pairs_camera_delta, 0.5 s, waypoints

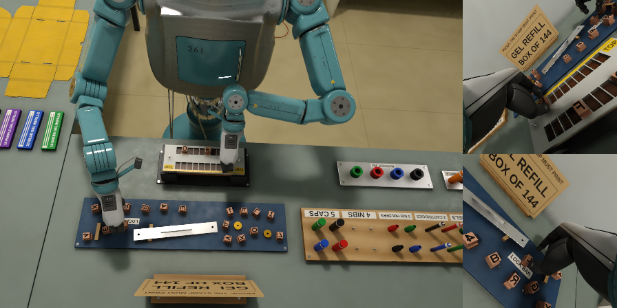R -309 189 957, -10 46 88, 15 89 -44, 14, tips 15 26 124, 15 68 126, 6 44 74. L -19 34 1038, -8 47 88, -1 -88 47, 5, tips 15 -34 124, 15 -62 125, 6 -45 62. Base. Camera 1017, 10 -45 -89

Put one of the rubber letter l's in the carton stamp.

R: position x=+0 y=+11 z=+22 grip=-7 thumb thumb_x=+0 thumb_y=+5 thumb_z=+0 index index_x=+0 index_y=-6 index_z=+0 middle middle_x=+0 middle_y=+0 middle_z=+0 | L: position x=+0 y=+0 z=+0 grip=+5 thumb thumb_x=+0 thumb_y=+4 thumb_z=+0 index index_x=+0 index_y=-2 index_z=+0 middle middle_x=+0 middle_y=+0 middle_z=+0
